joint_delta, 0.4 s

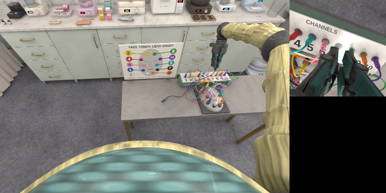R joints 96 31 41 41 129 85 -8, 904 -513 151, -32 -3 -95, 12 -99 -1, 11. Torso joints 790. Base. Camera 124 -1 809, 60 0 -80, 0 -100 0

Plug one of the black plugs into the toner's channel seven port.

R465491506476501483493495 B500500500
